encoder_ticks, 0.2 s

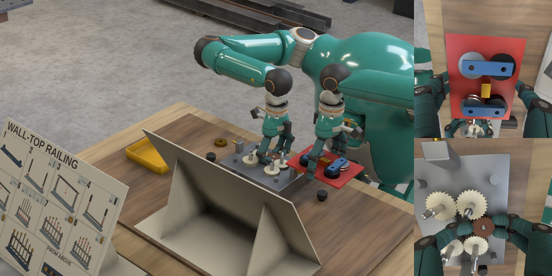R joints 122 44 -70 107 100 -94 -97, 430 -1 58, 0 1 -100, -99 -15 0, 27, tips 0 -23 128, 12 21 130, -12 21 130. L joints 145 77 -93 116 -62 89 76, 434 178 138, 0 1 -100, 99 15 1, 111, tips 0 65 147, 12 -63 147, -12 -64 147. Torso joints 361. Base. Camera 1591 1067 1082, -56 -65 -52, -76 65 1
3431,2548,1252,3267,3189,978,939,27,0,-23,128,12,21,130,-12,21,130,3701,2923,989,3369,1337,3062,2913,111,0,65,147,12,-63,147,-12,-64,147,361,0,0,2048

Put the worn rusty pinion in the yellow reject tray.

3444,2552,1242,3265,3200,985,937,12,0,-14,125,12,13,128,-12,13,128,3702,2923,990,3369,1338,3063,2913,96,0,41,149,12,-44,149,-12,-45,149,362,0,0,2048
